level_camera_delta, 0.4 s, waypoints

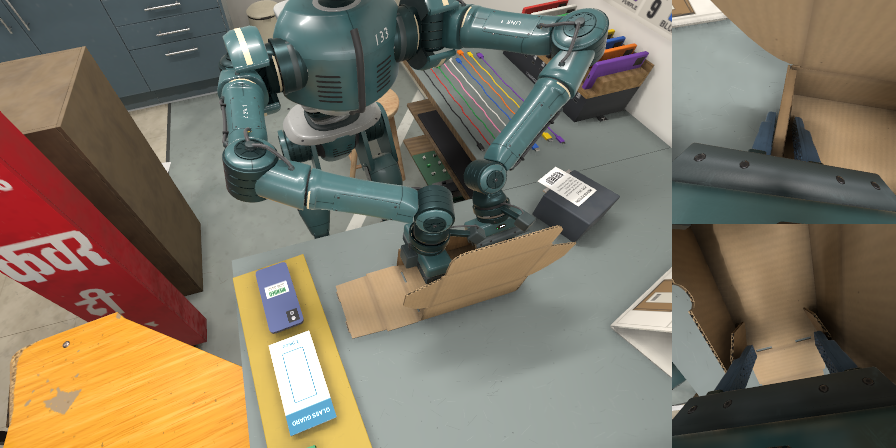R 126 672 338, 2 100 -8, 27 -9 -96, 81. L 310 702 376, 29 81 -51, -95 17 -26, 24. Base. Camera 724, -6 81 58, 100 7 0

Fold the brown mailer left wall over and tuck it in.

R509501502500500500501 L498508499499500500499 B500500500
